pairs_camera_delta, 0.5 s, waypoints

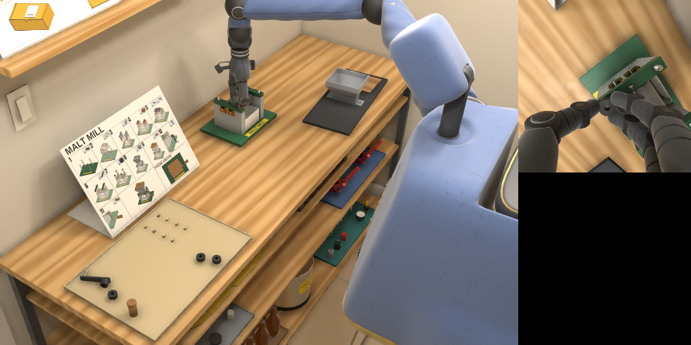R -65 -244 2138, -1 78 63, -27 -61 75, 12, tips 0 -18 176, 15 17 177, -15 16 178. Base. Camera 1297, 1 -78 -63

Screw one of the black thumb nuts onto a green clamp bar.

position x=-1 y=+1 z=-1 rotation rx=-0.6 ry=-0.4 rz=-0.3 grip=+10 thumb thumb_x=+0 thumb_y=-6 thumb_z=+0 index index_x=+0 index_y=+6 index_z=+1 middle middle_x=+0 middle_y=+6 middle_z=+0 | base forward=+0 left=+0 turn_left=+0.0
